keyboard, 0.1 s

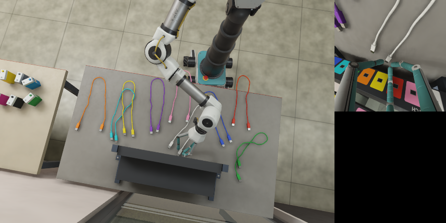R 81 1177 23, -34 81 -47, 84 3 -55, 18, tips 0 -29 199, 7 4 200, -7 4 200. Base. Camera 1218, 0 98 20, 100 0 0

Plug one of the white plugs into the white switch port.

-
